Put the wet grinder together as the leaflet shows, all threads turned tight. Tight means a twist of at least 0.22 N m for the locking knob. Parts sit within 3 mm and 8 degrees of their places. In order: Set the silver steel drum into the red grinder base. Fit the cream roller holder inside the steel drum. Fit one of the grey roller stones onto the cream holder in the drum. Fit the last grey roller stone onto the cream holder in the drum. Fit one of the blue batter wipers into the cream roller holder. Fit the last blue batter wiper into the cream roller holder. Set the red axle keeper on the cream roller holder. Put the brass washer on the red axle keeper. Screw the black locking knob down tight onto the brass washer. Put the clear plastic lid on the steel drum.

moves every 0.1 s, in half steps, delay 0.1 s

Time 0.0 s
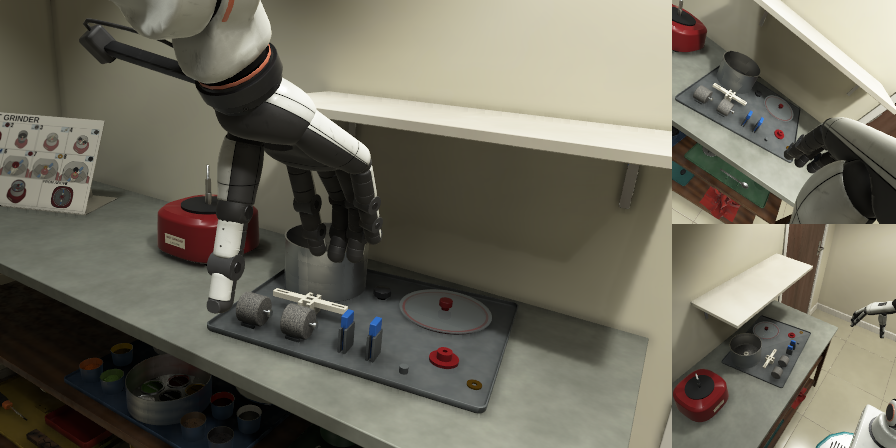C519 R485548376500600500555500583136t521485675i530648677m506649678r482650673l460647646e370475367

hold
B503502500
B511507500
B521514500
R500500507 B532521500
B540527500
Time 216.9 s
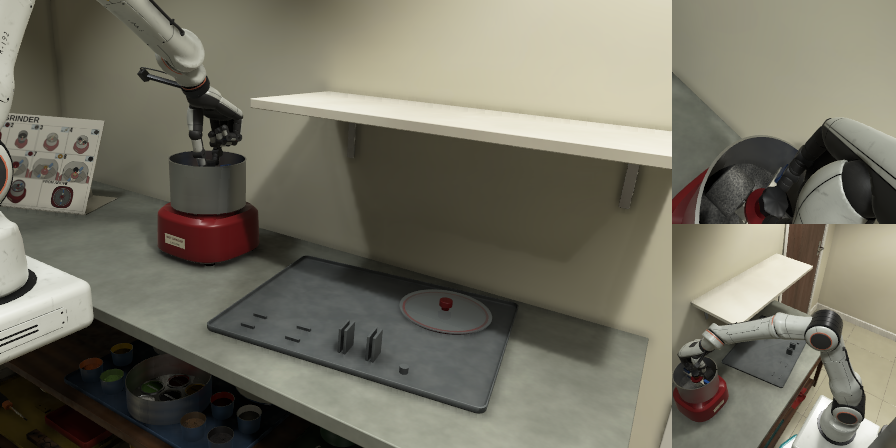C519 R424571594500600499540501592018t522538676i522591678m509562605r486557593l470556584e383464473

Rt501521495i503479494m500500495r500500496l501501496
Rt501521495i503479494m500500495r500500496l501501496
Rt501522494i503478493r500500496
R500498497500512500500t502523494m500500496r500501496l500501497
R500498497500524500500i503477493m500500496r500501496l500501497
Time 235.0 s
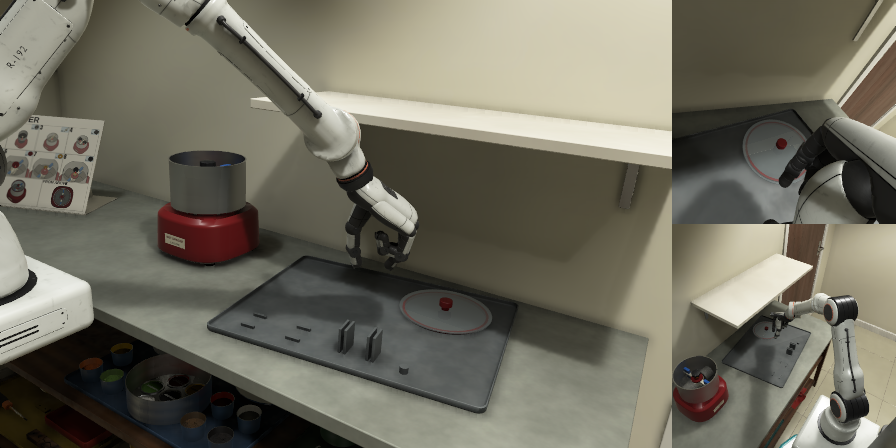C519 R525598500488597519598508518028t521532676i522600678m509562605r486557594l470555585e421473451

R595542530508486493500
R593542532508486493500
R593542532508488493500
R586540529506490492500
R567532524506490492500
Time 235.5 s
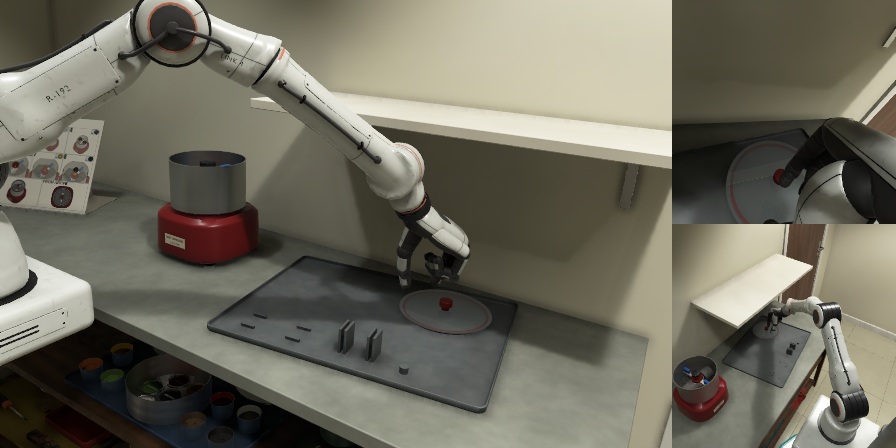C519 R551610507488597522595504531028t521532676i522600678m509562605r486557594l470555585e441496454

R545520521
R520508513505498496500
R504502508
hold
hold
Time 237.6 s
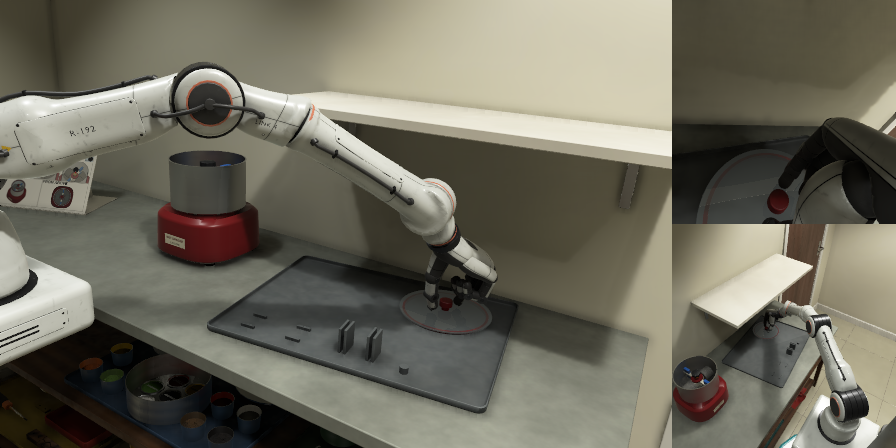C519 R564623512490597524593500537026t521533676i522599678m508562605r486557594l470556585e451518456

hold
hold
R498496499
R497496498
R497496498
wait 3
Rt500505500i499496500
Rt500511500i499491500
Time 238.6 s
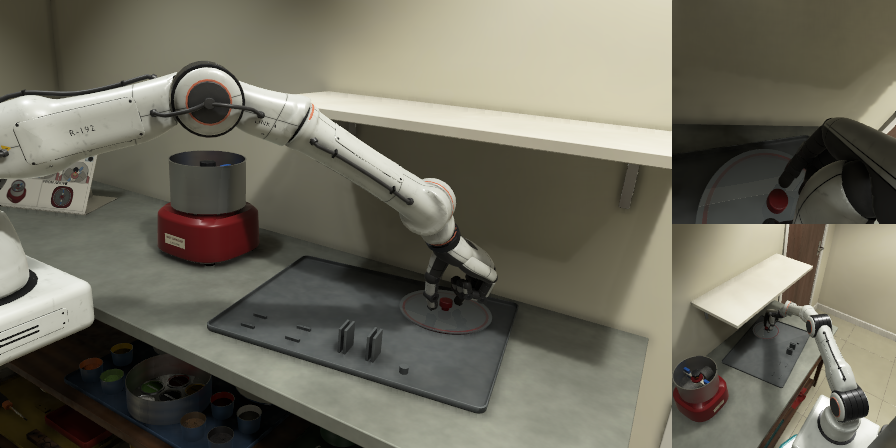C519 R564622512490597524593500537026t521534676i522599678m508562605r486557594l470555585e451517456

Rt500511500i500489500
Rt500506500i500493500
Rt500503499i500496499m500500499r500500499l501500499
Rt501507498i501492498m500500496r500500496l501500496
Rt501513496i502487496m500500495
Rm500500495r500500496l501501496
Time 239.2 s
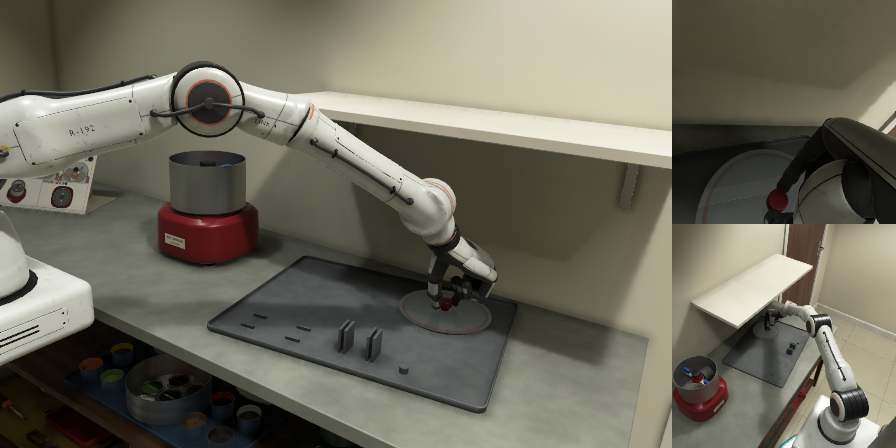C519 R564623512490597524593500537010t522545676i522589678m509562604r486557592l470556584e451517456

Rt501513497i502488497m500500496r500500496l501501496
Rm500500496r500500496
R498484499m500500496r500501496l500501497
R496462499i501488496m500500496r500501496l500501497
R482438501m500500496r499501496l500501497
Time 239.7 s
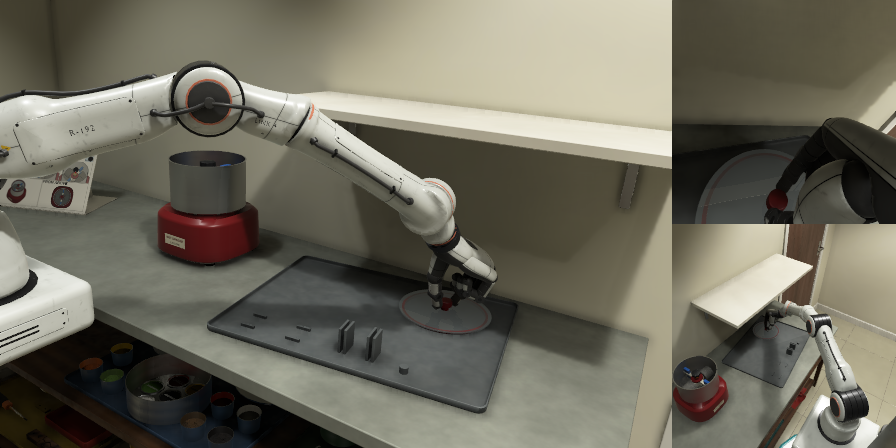C519 R564622512490597524593500537009t522546676i522588678m509562597r486557586l470557578e450517456

R455428504500498500500m500500496r499501496l500501497
R426434505m500500496l500501497
R407450508497496500500
R397462508499496502500m500501497r500502498l500501498
R395464507499496502500
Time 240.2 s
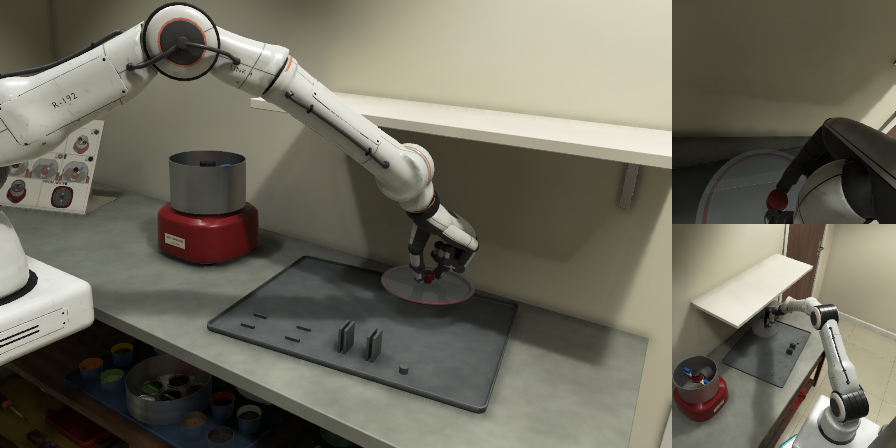C519 R551606513491597524592499538009t522546676i522588677m509563591r486559581l469559573e440496455

R395462507499496502500
R395462507500494503500
R395462507
R396458505499496504500
R398456504498496503500
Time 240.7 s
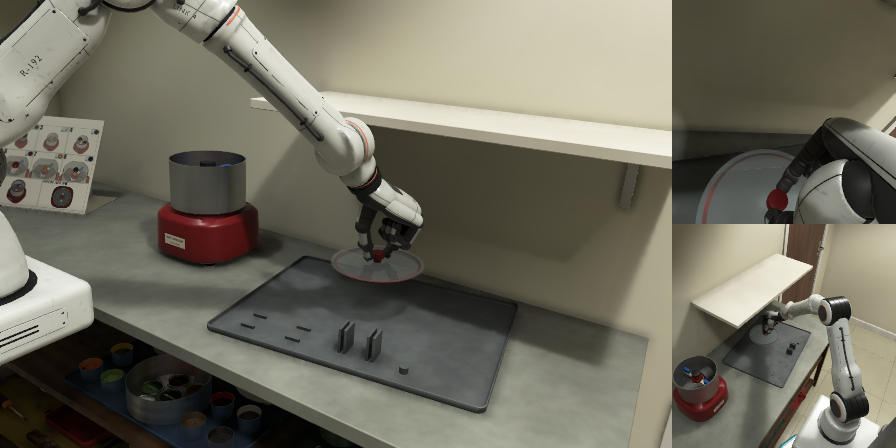C519 R524597515491597524592498540009t522546676i522588677m509564589r486560579l469559572e422475453

R399454502
R402454502500496503500
R402452502500494503500
R403452500
R403452500
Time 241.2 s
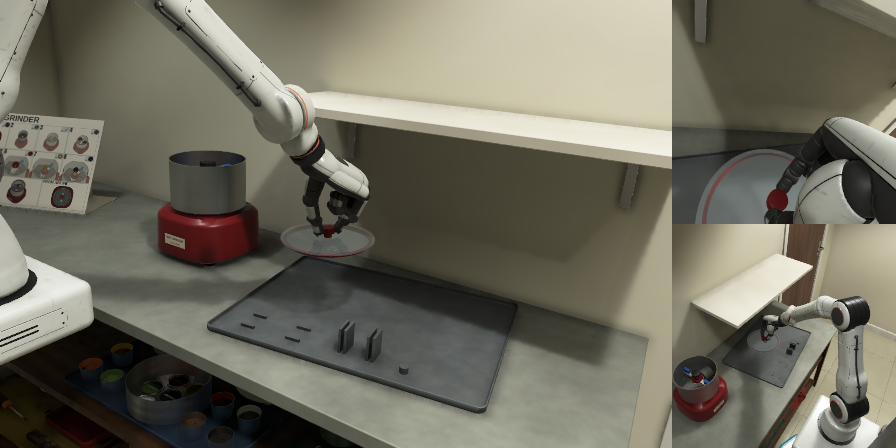C519 R497584516491597524591498542009t522546676i522588677m509564589r486560579l469559572e400461448

R403452503499496504500
R402450507
R403450513
R405452517
R406452523
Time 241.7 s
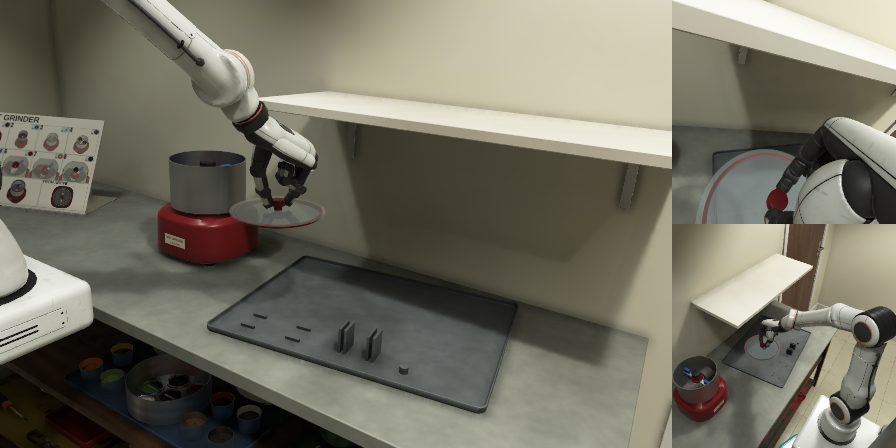C519 R471571518490597524590499543009t522546676i522588677m509564589r486560579l469559572e376455438

R408452527499498502500
R409452532
R410454538
R413456547
R416460557
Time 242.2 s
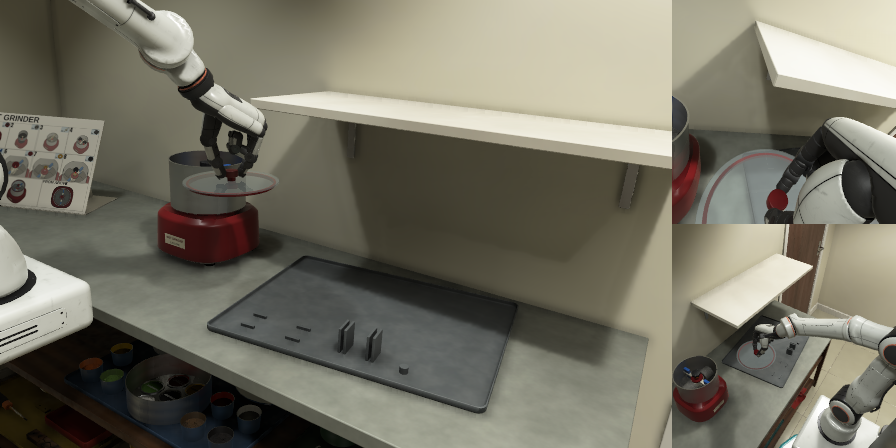C519 R447559525490597523590499544009t522545676i522588677m509564589r486560579l469559572e359455425

R424468568
R435476581500502503500
R449486592
R463494600500502503500
R477504605500502503500
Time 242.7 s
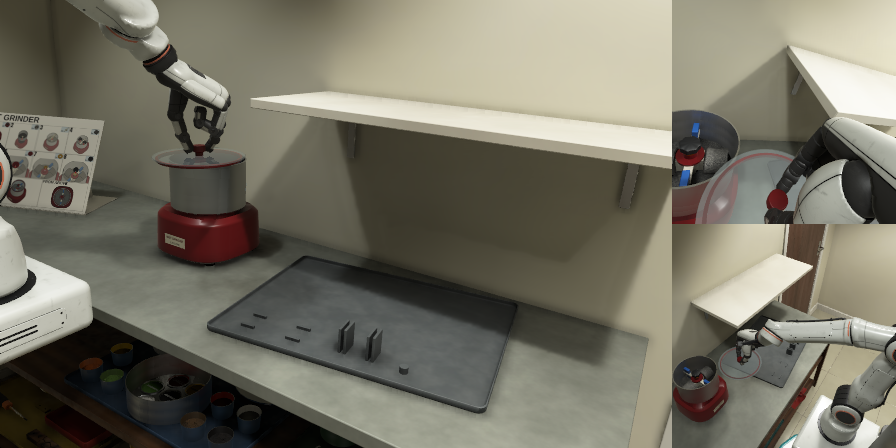C519 R428551545490597523591499542009t522545676i522588677m509564589r486560579l469559572e364455424

R489510606502502501500
R494514605503504500500
R497514605503504500500
R499514602503504500500
R500514597
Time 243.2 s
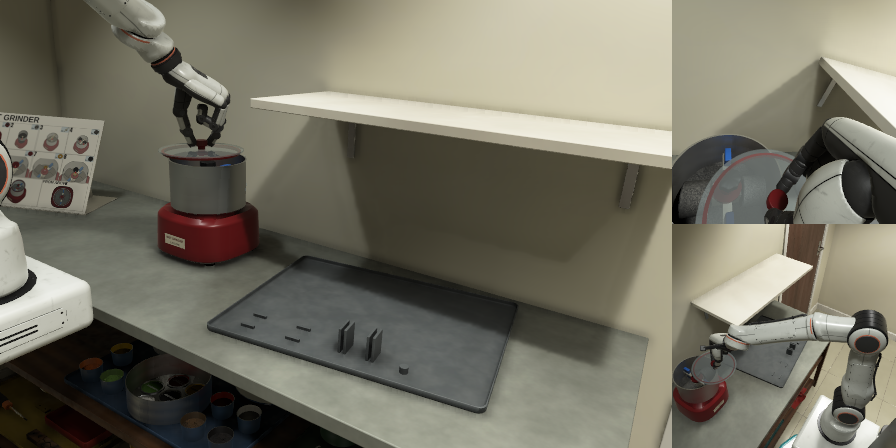C519 R424555573490597522592500539009t522545676i522588677m509564589r486560579l469559572e373456449

R500512584503502500500
R500508564503502500500
R500502537
R500498513
hold
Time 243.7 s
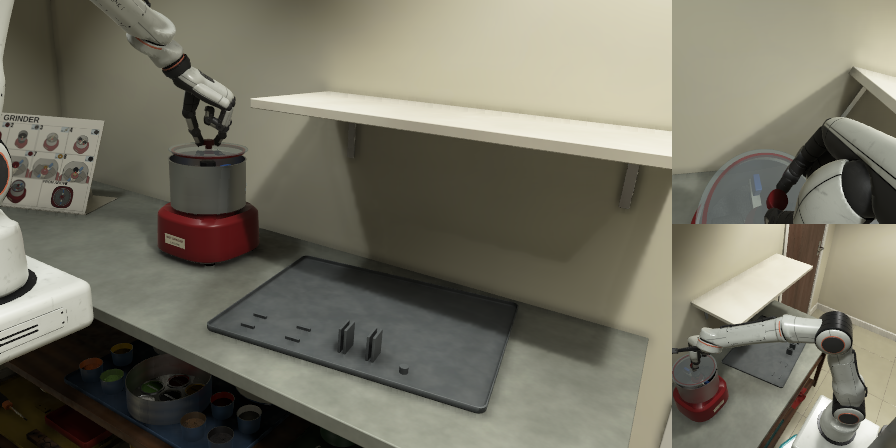C519 R423558594490597522593501538009t522545676i522588677m509564589r486560579l469559572e377461468

R502496497503502500500
hold
hold
hold
hold
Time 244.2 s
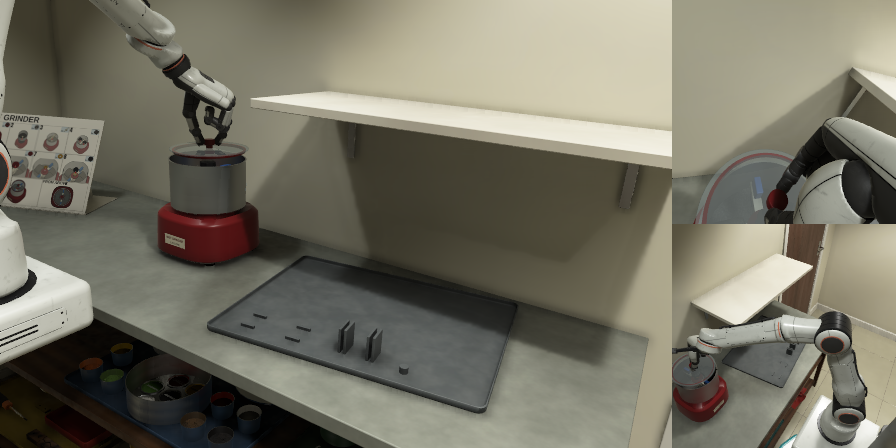C519 R424558594491597524593500537009t522545676i522588677m509564589r486560579l469559572e377461468

hold
R502496494
hold
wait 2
R501500496
R500502493502498501500
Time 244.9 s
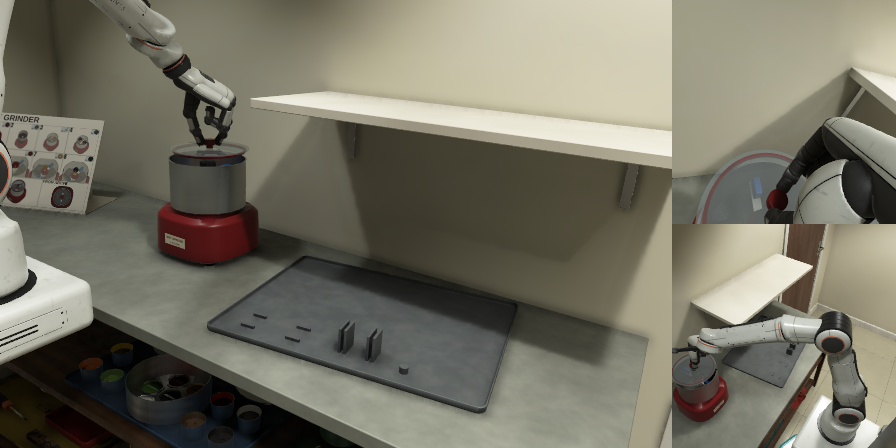C519 R424558594491597524593500537009t522545676i522588677m509564589r486560579l469559572e377461468

R499504492502498504500
R499504492
R498506493
R498506493502500501500
R498506493
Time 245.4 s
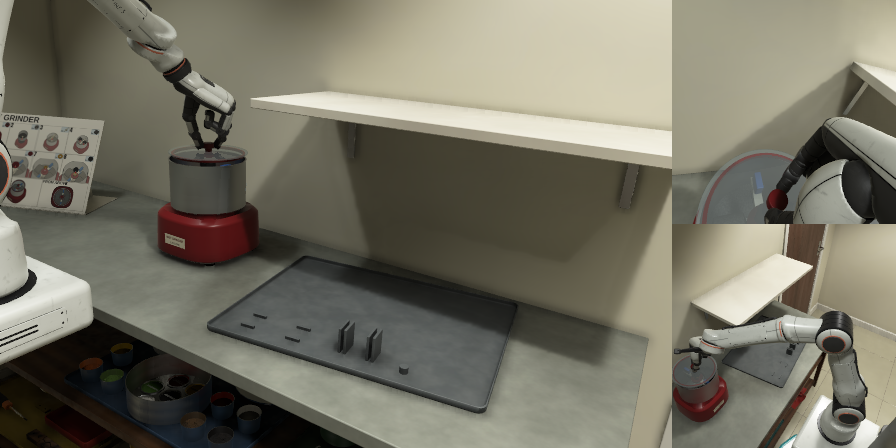C519 R423560593489596524593501538009t522545676i522588677m509564589r486560579l469559572e377461467

R500506493
R501506496
R501508498
R500508497
R500508497
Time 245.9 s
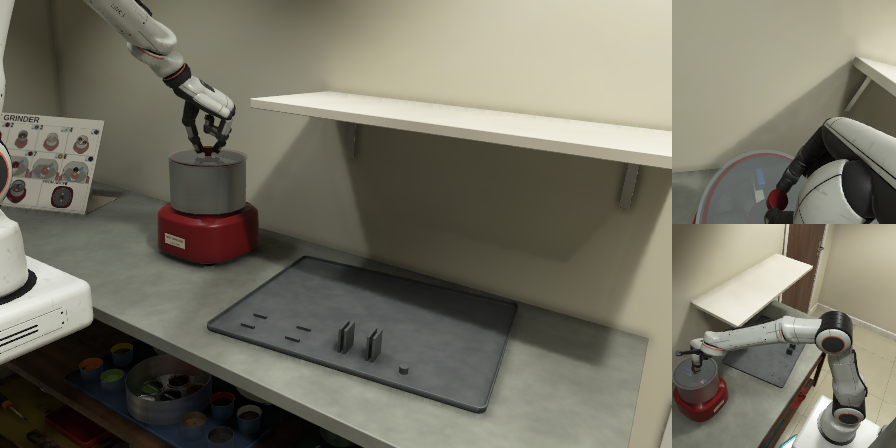C519 R423563593488596525593501538009t522545676i522588677m509564589r486560579l469559572e377461467

R500504497
hold
R501498496
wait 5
Rt501507498i501494498
Rt501500500i500499500
Rt500499500i500501500
Rt500498500i500501500
Rt500498500i500502500
Rt500497500i500503500
Rt500492500i500508500m500499506r500500504l501498504
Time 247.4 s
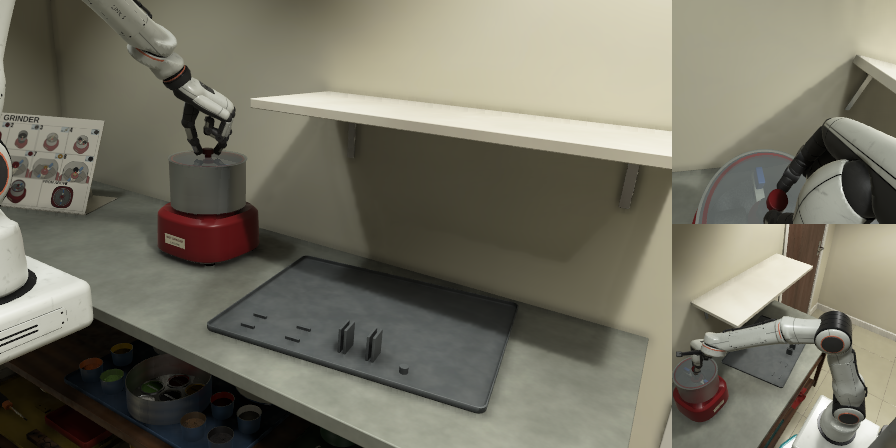C519 R423564592488596525593501538013t522543676i522590678m509564589r486560579l469559572e377461468

Ri500506500r500498505l500498504
Rm500499511r500498510l501497508
Rm500498507l500499505
R500486497m500497506l501499503
R500464497m500499504r500500503l501500502
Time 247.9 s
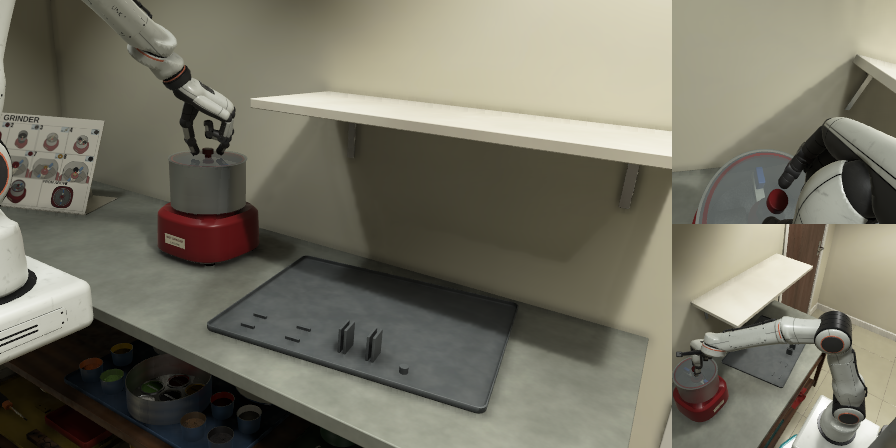C519 R423564592488596525593501538023t521535676i522598678m509561599r486558589l469556580e377461468

R497442488i499500500m500500503r500500503l501500502
R491428468l500500502
R480432446m500501502r500499502l500500503
R472448424
R468464412499500502500m500501502
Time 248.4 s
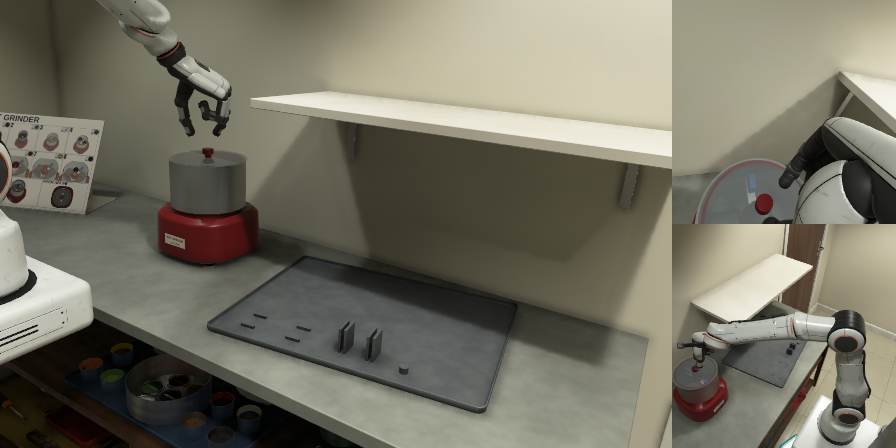C519 R421550587489596525593501537023t521535676i521598678m509560603r486558593l469556583e374458457

R469468410m499501501l501499501
R473474423
R478480442
R487490463m500501501
R495496484
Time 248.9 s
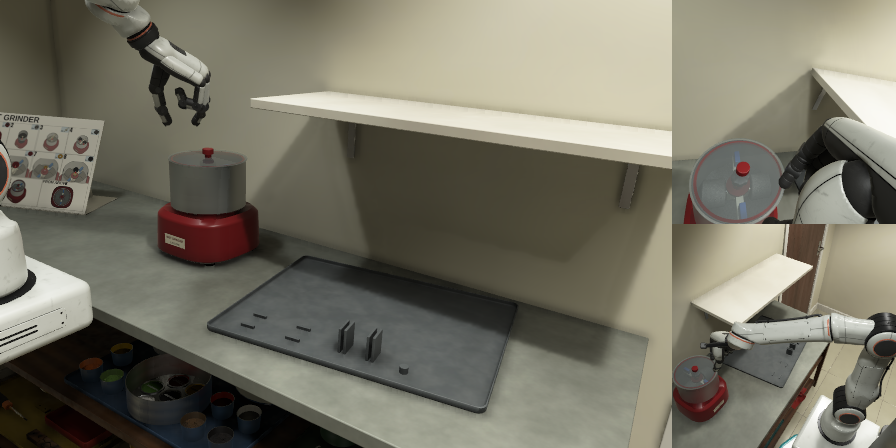C519 R413542566489596526593501537023t521535676i521598678m509561605r486557594l470555585e369454435

hold
hold
R501500498
hold
hold
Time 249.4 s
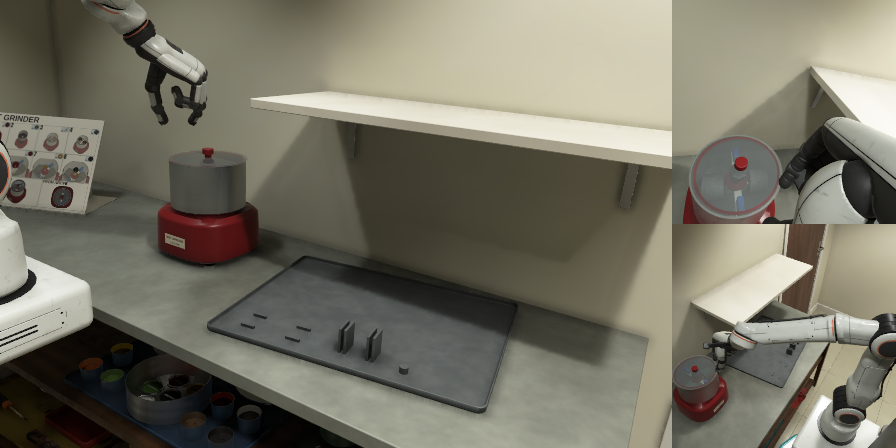C519 R413541564488596525593502537024t521535676i521598678m509562605r486557594l470555585e368454434

R501500498
hold
hold
hold
hold
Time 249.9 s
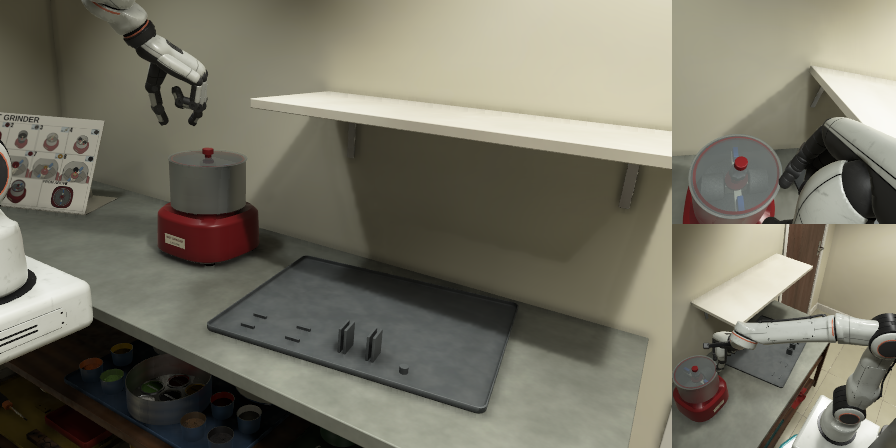C519 R413541564488596525593502537024t521535676i521598678m509562605r486557594l470555585e368454434

hold
hold
hold
hold
hold
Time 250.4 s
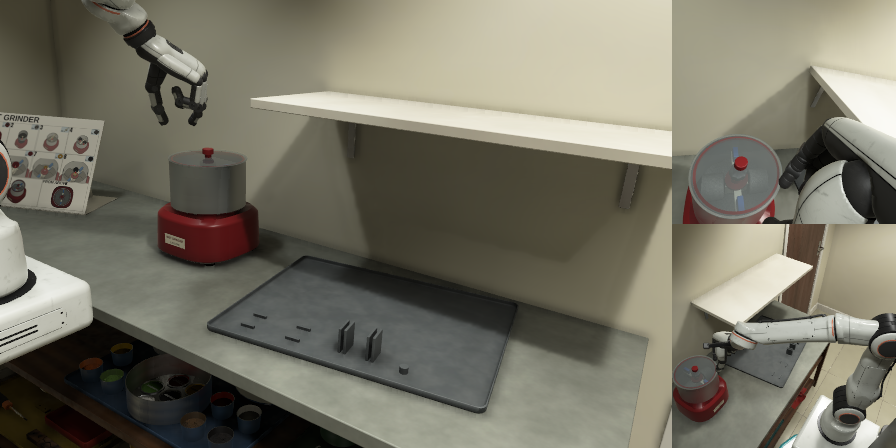C519 R413541564488596525593502537024t521535676i521598678m509562605r486557594l470555585e368454434

done
